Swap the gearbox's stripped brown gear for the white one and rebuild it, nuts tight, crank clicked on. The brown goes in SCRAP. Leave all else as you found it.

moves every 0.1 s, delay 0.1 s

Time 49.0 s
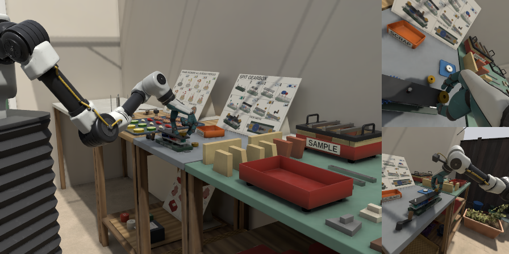C512 R491578602500600500597500523033t515523624i524572626m507571625r490540566l479539559e426561535

R499499500500496499500t500505500i500493500m500495500
R499499500500488499500t500505500i500493500m500495500
R499498500500478500500t500502500i500494500m500495500
R499498499500467500500t500504499i500497499m500499499
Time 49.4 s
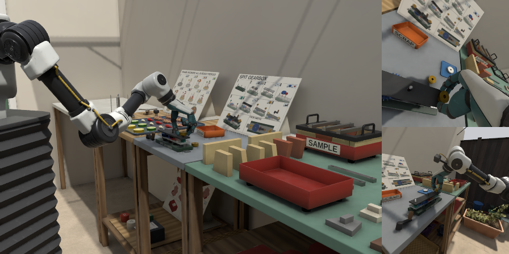C512 R491578602500600500595500531025t515526625i524565626m506566626r490540566l478539560e426561533

R499498499500461500500t501511497i499495498m500497498r500500498l500500498
R499498499501457500500t501518494i499493497m500495497r500500497l501500497
R498497500501461500500t502519494i499491497m499493497
R498496500501468500500i499490497r500500497l501501497
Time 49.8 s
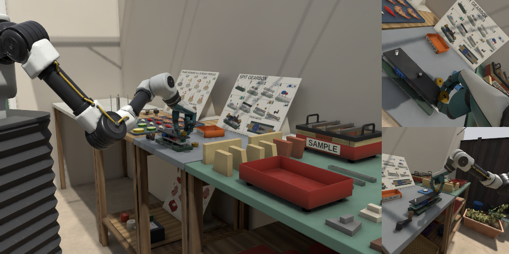C512 R491578602500600499573500568023t515528624i524565626m507565625r490540565l479539558e435558521

R499495500501479500500i498490497r500500497
R499494500m500493498l500500498
R499495500500497500500t502517495r500500497l500500498
hold
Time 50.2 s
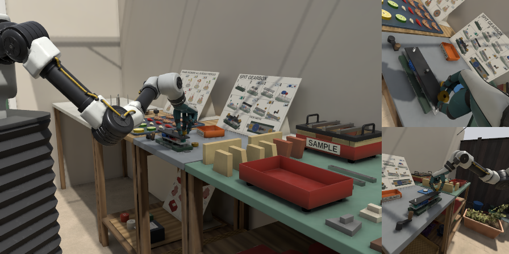C512 R491577602500600500549500587022t515529624i524565625m506565624r491540561l479540555e441553514

R499497500r500500497l500501498
hold
Rr499501498l500501498
hold
hold
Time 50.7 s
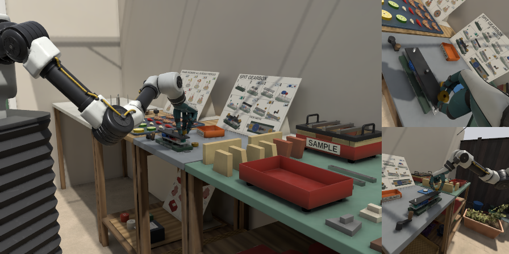C512 R491577602500600500549500587022t515529624i524565625m506565625r490540557l479541552e442553515

R498490500500501500500r500501499
R500482499500502500500
R511479494500505500500
R524485488500508500500t501517495r500502499
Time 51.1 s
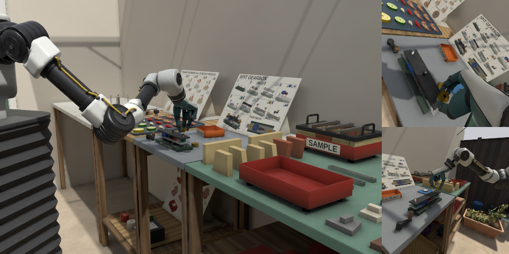C512 R491574602500600500550500587022t515529624i524565625m506565625r490541557l478541551e442552515

R538495481500512500500
R546506477500514500500
R547520476500516500500
R542531479500516499500
